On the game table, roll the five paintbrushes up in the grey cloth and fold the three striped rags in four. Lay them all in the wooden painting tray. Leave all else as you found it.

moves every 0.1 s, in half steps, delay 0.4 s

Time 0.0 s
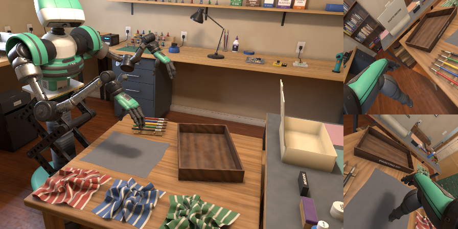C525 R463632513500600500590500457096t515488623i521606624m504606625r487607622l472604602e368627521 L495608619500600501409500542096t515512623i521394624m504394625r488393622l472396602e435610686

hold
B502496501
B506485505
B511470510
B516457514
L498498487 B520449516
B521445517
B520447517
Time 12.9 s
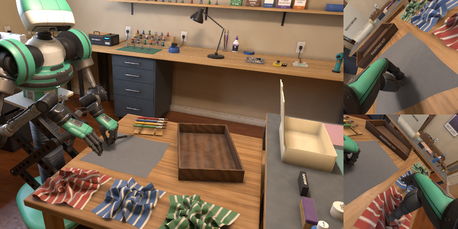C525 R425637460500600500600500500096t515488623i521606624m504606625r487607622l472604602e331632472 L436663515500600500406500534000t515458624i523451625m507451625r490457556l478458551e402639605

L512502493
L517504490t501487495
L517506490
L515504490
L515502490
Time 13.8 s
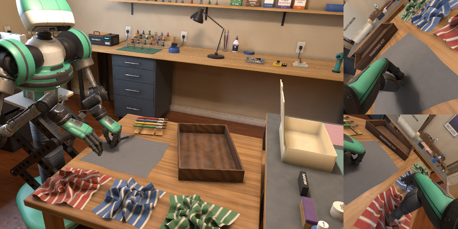C525 R425637460500600500600500500096t515488623i521606624m504606625r487607622l472604602e331632472 L441664513500600500406500534000t515458624i523451625m507451625r490457556l478458551e403638603

L504500480e511490484
L502500480e517486486
L499500481e516486488
L495500482e514488487
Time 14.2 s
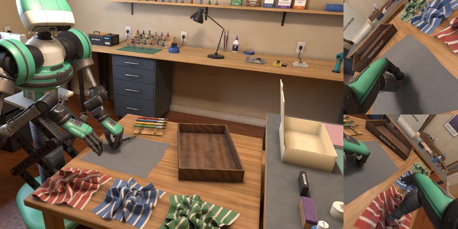C525 R425637460500600500600500500096t515488623i521606624m504606625r487607622l472604602e331632472 L443665510500600500406500534000t515458624i523451625m507451625r490457556l478458551e404637600

L495500482e514490487
L495500480e515488486
L495500480e513488485
L495498482e511486484
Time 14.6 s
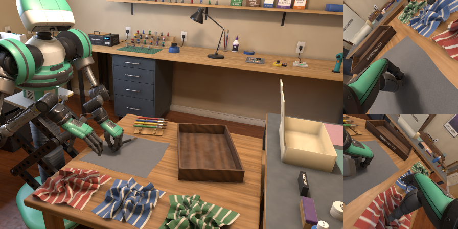C525 R425637460500600500600500500096t515488623i521606624m504606625r487607622l472604602e331632472 L443665506500600500406500534000t515458624i523451625m507451625r490457556l478458551e407634597

L495500482e511488484
L495500482e511486484
L497500482e511486484
L497498480i499506497e511486484
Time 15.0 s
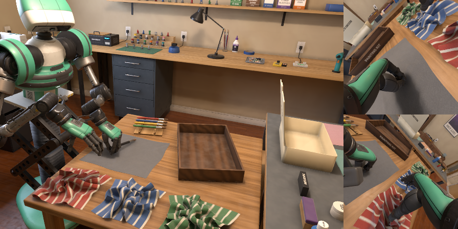C525 R425637460500600500600500500096t515488623i521606624m504606625r487607622l472604602e331632472 L442666501500600500406500534000t515458624i523451625m507451625r490457556l478458551e409632594

L497500482e509486484
L496500484i498506498e508488486
Lt502487495i498505498m499505496e507492492
Li498507497m499507496
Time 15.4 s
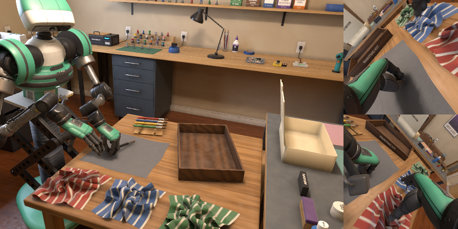C525 R425637460500600500600500500096t515488623i521606624m504606625r487607622l472604602e331632472 L442666497500600500406500534000t515458624i523451625m507451625r490457556l478458551e412629591

L500500500i498507497
hold
L500500500
L507500498500494500500t501488495
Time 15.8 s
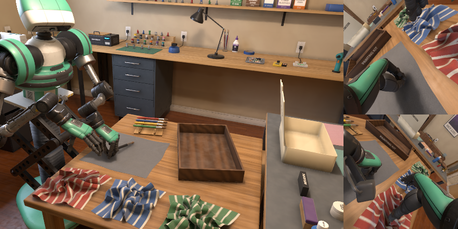C525 R425637460500600500600500500096t515488623i521606624m504606625r487607622l472604602e331632472 L441666495500600500406500534000t515457624i524451625m506451625r490457556l478458551e413627588

L514500496500490500500e508486488
L517500492500488500500e513480483
L519500493500486500500e511480482
L516502494500486500500e508484481
L516500494500486500500e508482481
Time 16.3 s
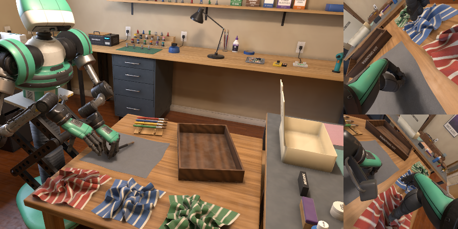C525 R425637460500600500600500500096t515488623i521606624m504606625r487607622l472604602e331632472 L442666494500600500405500532000t515457624i524451625m507451625r490457556l478458551e413627588

L517500492500486500500e506482481
L517500492500488500500e506482481
L516500494500488500500e505482483
L514502496500490500500e504484485
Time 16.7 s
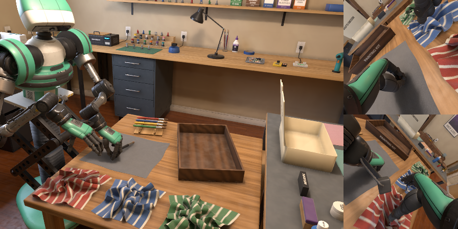C525 R425637460500600500600500500096t515488623i521606624m504606625r487607622l472604602e331632472 L445666493500600500403500524000t515457624i524451625m507451625r490457556l478458551e416623585

L509500496500494500500e503490490
hold
hold
hold
